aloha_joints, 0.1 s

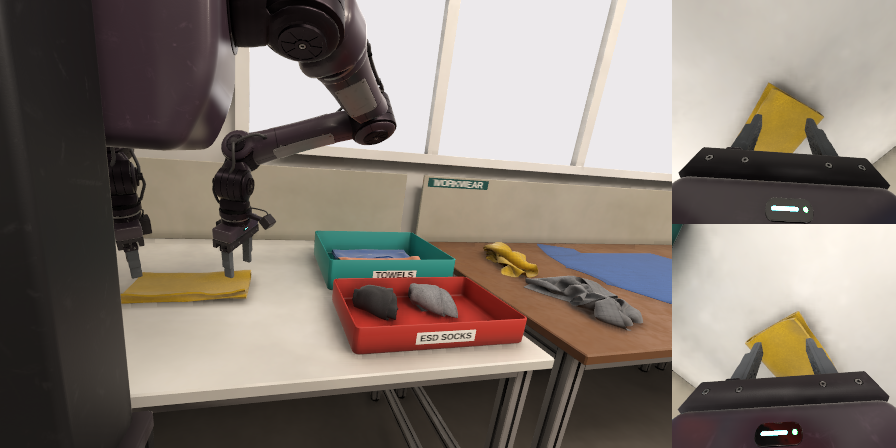R joints 69 38 -103 113 -68 -39 100, 383 -120 905, 24 -2 -97, -84 49 -22, 62. L joints 70 36 -104 112 -67 -38 99, 386 110 906, 23 1 -97, 86 46 21, 62. Torso joints 860. Base. Camera -341 -193 1191, 95 -21 -23, -20 -98 7
[1.219, 0.637, -1.813, 1.961, -1.175, -0.661, 1.730, 0.56, 1.201, 0.668, -1.802, 1.977, -1.181, -0.683, 1.751, 0.56, 0.860, 0.000, 0.000, 0.000]

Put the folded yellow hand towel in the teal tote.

[1.204, 0.640, -1.760, 1.914, -1.202, -0.576, 1.830, 0.56, 1.188, 0.673, -1.748, 1.937, -1.206, -0.602, 1.853, 0.56, 0.859, 0.000, 0.000, 0.000]
